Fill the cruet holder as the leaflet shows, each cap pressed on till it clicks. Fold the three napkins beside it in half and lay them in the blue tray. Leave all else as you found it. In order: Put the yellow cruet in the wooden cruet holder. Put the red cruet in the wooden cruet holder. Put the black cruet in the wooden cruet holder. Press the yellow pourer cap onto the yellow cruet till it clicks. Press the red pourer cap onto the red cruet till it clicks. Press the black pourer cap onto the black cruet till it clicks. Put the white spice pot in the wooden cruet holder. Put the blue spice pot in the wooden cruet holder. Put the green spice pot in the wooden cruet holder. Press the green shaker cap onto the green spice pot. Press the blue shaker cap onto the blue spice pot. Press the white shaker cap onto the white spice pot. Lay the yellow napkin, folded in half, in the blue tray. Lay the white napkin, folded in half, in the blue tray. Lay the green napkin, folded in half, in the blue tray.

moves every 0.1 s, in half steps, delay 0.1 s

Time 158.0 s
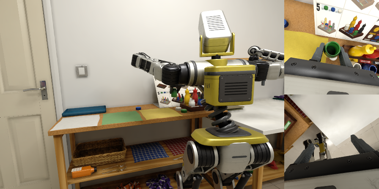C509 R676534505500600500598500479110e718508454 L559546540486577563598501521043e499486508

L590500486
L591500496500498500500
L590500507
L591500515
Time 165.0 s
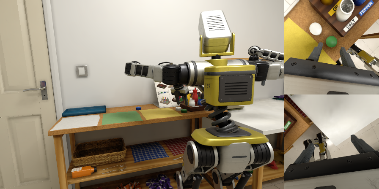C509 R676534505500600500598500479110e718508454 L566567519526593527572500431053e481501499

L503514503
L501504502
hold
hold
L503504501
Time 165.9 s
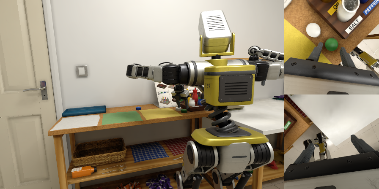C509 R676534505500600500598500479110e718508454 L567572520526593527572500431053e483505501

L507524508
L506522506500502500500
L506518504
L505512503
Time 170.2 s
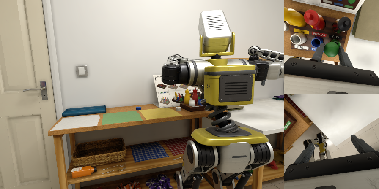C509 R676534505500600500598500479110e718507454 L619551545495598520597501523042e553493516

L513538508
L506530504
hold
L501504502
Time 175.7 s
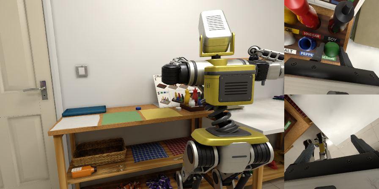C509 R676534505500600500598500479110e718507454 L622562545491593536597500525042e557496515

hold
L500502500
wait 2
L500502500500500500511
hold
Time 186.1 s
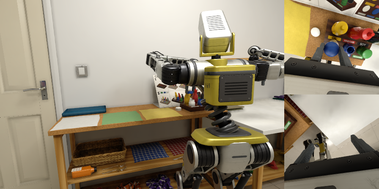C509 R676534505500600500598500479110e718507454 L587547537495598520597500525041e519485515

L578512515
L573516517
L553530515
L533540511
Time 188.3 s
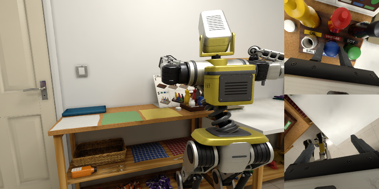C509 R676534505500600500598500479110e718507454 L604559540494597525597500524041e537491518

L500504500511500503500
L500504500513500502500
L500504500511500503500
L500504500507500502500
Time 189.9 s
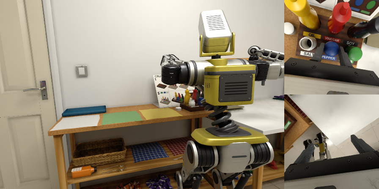C509 R676534505500600500598500479110e718507454 L604561541491592537597500524041e540490518

L498520501
L500524500
L500526500
L500528500
hold
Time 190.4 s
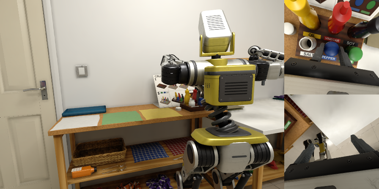C509 R676534505500600500598500479110e718507454 L604561541490592538597500524042e540490518

L500528500
hold
hold
L500518500
L500510500
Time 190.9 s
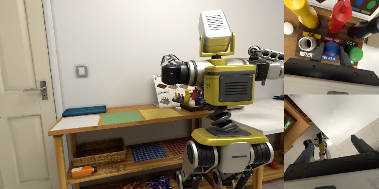C509 R676534505500600500598500479110e718507454 L604562541490592538597500524042e540490518

L500502500
L499496498
L499494498
L500494500
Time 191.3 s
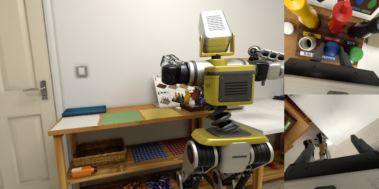C509 R676534505500600500598500479110e718508454 L604561540491593536597500524041e540490518

L500496500
hold
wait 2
L500498500
L500496500
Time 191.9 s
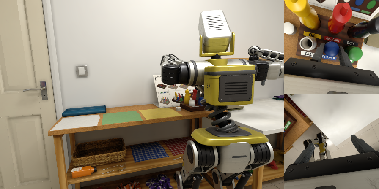C509 R676534505500600500598500479110e718507454 L604561540491593536597500524041e540490518

L500494500
hold
L500498500
hold
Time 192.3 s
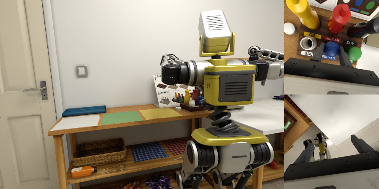C509 R676534505500600500598500479110e718507454 L604560540491593536597500524041e540489518

hold
L500504500
L500508500
L500510500
L500508500
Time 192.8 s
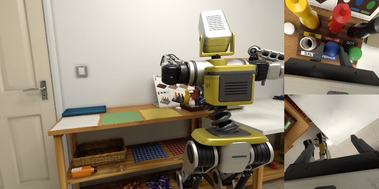C509 R676534505500600500598500479110e718507454 L604561541491593536597500524041e540490518

hold
hold
hold
L500500500500500500510
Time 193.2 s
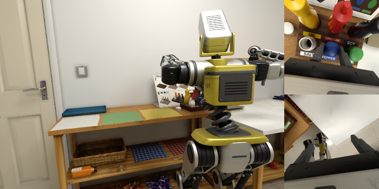C509 R676534505500600500598500479110e718507454 L604562541491593536597500524041e540490518

hold
hold
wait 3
L501486496
L503468489
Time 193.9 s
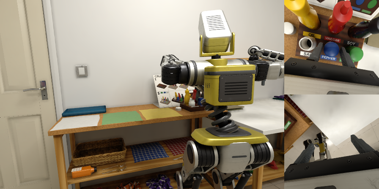C509 R676534505500600500598500479110e718507454 L604561540491593536597500524051e540490518

L498450482
L489444478
L469454483500510500500
L450474487500518500500e437474493
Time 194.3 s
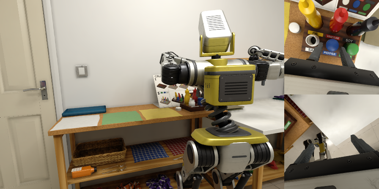C509 R676534505500600500598500479110e718507454 L603551537491593536597500523051e535484516

L434490492500522500500
L429496493500522500500
L429500493498522501500
L429502493498522501500
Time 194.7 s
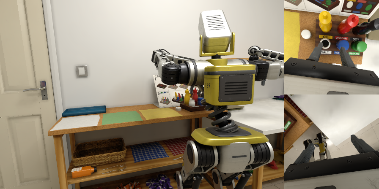C509 R676534505500600500598500479110e718507454 L589549535497593538600500507051e517482514

L429506495500524500500
L431512495500522500500
L434524496500514500500
L438536497
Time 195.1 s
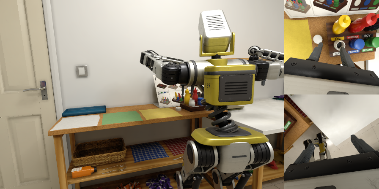C509 R676534505500600500598500479110e718507454 L574550533504593537600500491051e499485508

L446548501
L456556501
L471556507
L487550511e497522503
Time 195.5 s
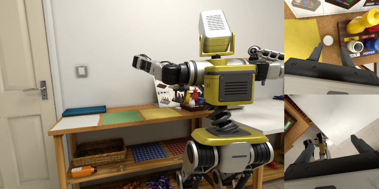C509 R676534505500600500598500479110e718507454 L563561533504593537600500490051e491492506

L495538512
L501524508
L501512504
hold
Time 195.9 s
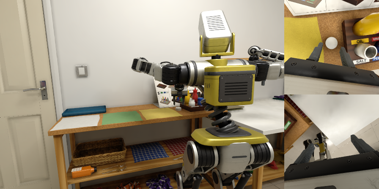C509 R676534505500600500598500479110e718508454 L562568535504593537600500490051e492494507

L500500500
hold
L501500502
L501504502
L501510504
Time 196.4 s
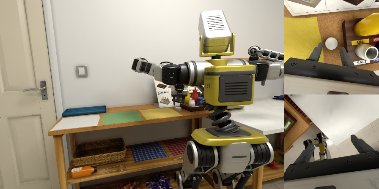C509 R676534505500600500598500479110e718508454 L562569536504593537600500490051e492495507

L500518506
L501522510
L501524510
L501524510
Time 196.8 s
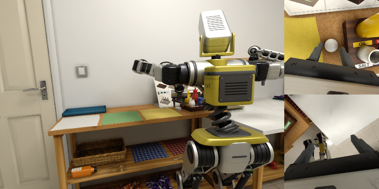C509 R676534505500600500598500479110e718508454 L562573537504593537600500490051e493497508

L501522508500502500500
L501518508
L502512506
L501508504
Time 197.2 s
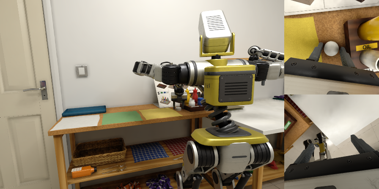C509 R676534505500600500598500479110e718508454 L562577539504593537599500489051e494500509

hold
hold
hold
L500500500500500500460
L500500500500500500460
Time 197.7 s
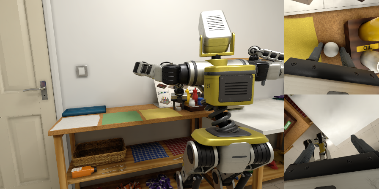C509 R676534505500600500598500479110e718508454 L562577539504593537599500489051e494500509

L500500500500500500460
L500500500500500500490
L500500500500500500490
L500500500500500500490
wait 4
L499488498
L499472496
L499454496
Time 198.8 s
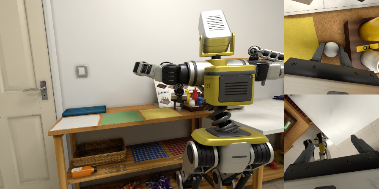C509 R676534505500600500598500479110e718508454 L562576539504593537599500489042e493498508

L499444496
L498438494
L500438494
L509440495e506462492
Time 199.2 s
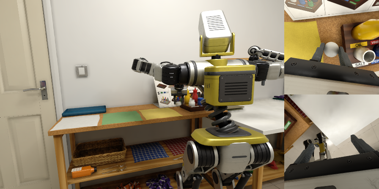C509 R676534505500600500598500479110e718508454 L562564538504593537599500489042e491492506

L518444496498498501500
L528456497494488500500
L535470497490478501500
L544478499487474500500
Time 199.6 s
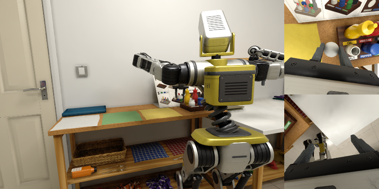C509 R676534505500600500598500479110e718508454 L567553537502594534600499495042e497485507

L550484499487474500500
L552490498487474498500
L554494497489476497500
L548502499491480499500
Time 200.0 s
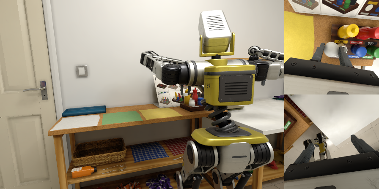C509 R676534505500600500598500479110e718508454 L577550537497597525599499515042e510484513

L542514501494484500500
L530528503496490499500
L518536503
L509530503
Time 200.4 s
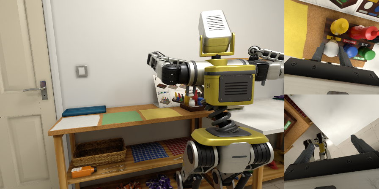C509 R676534505500600500598500479110e718508454 L585554537495598520597500525042e518487516

L507522502
hold
hold
L500500500
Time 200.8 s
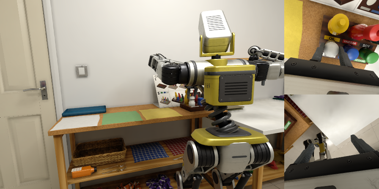C509 R676534505500600500598500479110e718508454 L586558537495598520597500524042e519488516

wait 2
L500502500498500501500
L501504502
hold
L501504497
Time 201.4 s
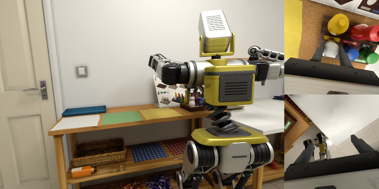C509 R676534505500600500598500479110e718508454 L586558538495598520597500524042e520489517

hold
L501502496
L503500495
L502500493502500499500
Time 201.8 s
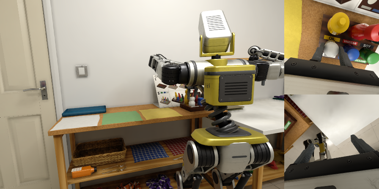C509 R676534505500600500598500479110e718508454 L587559537495598520597500524042e520489517

L501500496506500500500
L499500498511500503500e508486498
L500502500514500504500
L500502500513500502500
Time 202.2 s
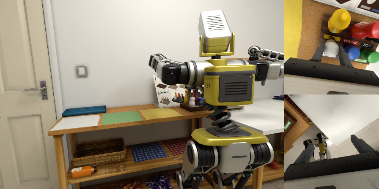C509 R676534505500600500598500479110e718507454 L587559536494597525597500524042e521487516

L500502500511500503500
L500502500511500503500
L500504500509500503500
L500506500507500502500
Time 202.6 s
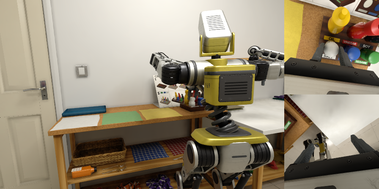C509 R676534505500600500598500479110e718507454 L587559536492594534597500524042e523486516

L501506502
L501506502
L500506500
L500506500
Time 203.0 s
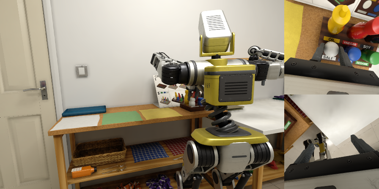C509 R676534505500600500598500479110e718507454 L587561537491593536597500524042e523486516

L500506500
L500508500
hold
L500500500
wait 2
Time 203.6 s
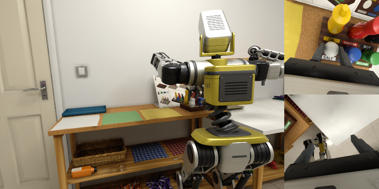C509 R676534505500600500598500479110e718507454 L587561536491593536597500524042e524486516

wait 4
L500504500
L500506500
L500510500
L500512500
L500516500
L498518501
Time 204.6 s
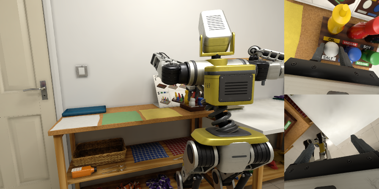C509 R676534505500600500598500479110e718507454 L587561537491593537597500525042e524486516

L498520501
L498524501
L500522500
hold
hold
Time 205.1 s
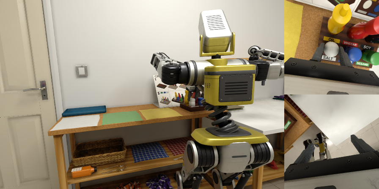C509 R676534505500600500598500479110e718507454 L587561537491592537597500525042e524486517

L500514500
L500506500
L500498500
L500492500
L500488500
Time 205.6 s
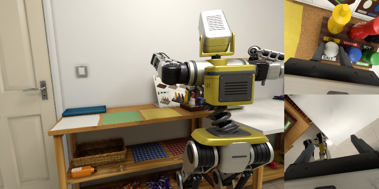C509 R676534505500600500598500479110e718507454 L587561537491593536597500524042e523486516

L500488500
hold
hold
hold
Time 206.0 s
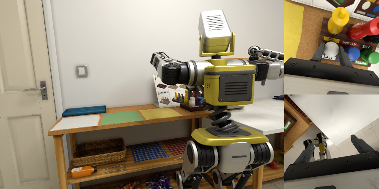C509 R676534505500600500598500479110e718507454 L587559537491593536597500524042e523485516

L500504500
L500508500
L500510500
L500508500
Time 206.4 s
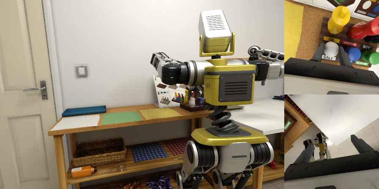C509 R676534505500600500598500479110e718507454 L587560537491593536597500524042e523486516

hold
hold
hold
L500500500500500500510
hold
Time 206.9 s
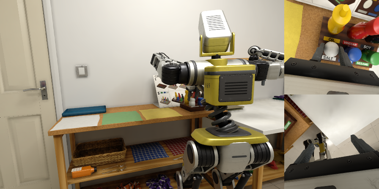C509 R676534505500600500598500479110e718507454 L587561537491593536597500524042e523486516

hold
hold
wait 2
R484500503500504500460 L500484494
R466500505498510501460 L503466489
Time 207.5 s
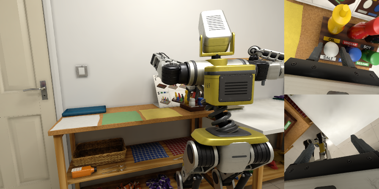C509 R675534505500600500598500478109e718507454 L587561536491593536597500524052e523486516

R444500508498516501460 L500446481
R430500510498520501482 L495436477
R422500512498522501500 L480448477497492497500
R421500510499524503500 L464468480494484494500
